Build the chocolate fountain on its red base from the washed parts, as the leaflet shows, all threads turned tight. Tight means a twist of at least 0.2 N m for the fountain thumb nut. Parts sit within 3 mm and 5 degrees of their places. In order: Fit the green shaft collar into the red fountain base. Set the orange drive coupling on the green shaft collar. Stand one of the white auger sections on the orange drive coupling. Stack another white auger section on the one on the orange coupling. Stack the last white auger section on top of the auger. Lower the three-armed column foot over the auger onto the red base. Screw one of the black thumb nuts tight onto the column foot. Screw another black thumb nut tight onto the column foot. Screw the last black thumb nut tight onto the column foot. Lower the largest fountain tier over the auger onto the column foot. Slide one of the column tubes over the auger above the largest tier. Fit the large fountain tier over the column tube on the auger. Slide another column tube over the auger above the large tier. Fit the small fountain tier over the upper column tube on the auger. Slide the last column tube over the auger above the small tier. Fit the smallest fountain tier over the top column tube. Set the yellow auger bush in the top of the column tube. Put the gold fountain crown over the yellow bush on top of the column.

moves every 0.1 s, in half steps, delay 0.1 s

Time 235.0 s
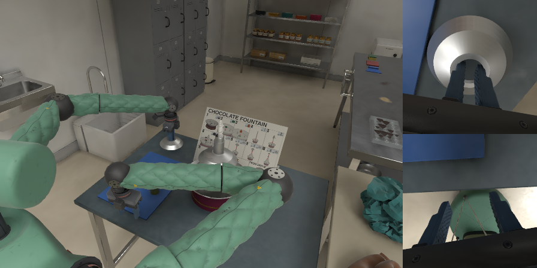C533 R439703420503599510596500470054e561642397 L465705551500600501532499595014e354629495

L483452384499518502500e459480495
L482460381499520502500e463482495
L483466379497522501500e467484495
L482476376497522501500e469490495
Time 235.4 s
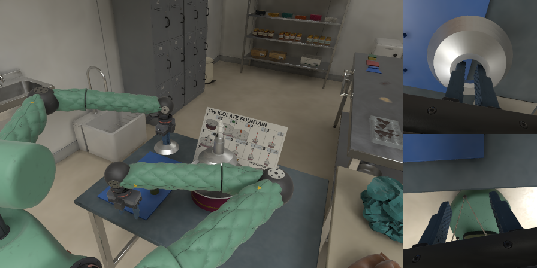C533 R439703420503599510596500470054e561642397 L462695526500600501545499589015e341621493

L484482373498522499500e476494496
L483492375500520500500e484498497
L483502375499520502500e487502499
L482514376497518501500e496506500
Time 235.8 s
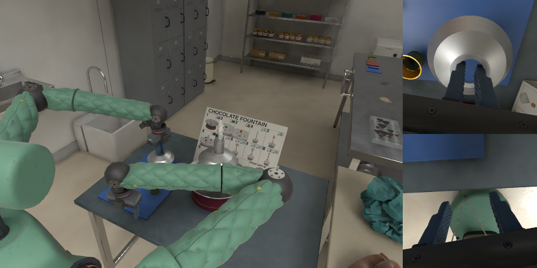C533 R439703420503599510596500470054e561642396 L457693495501600501561498580015e332617491

L481526378497516501500e501512503
L484534397497514501500e507518505
L489540415497512501500e512522507
L494542449
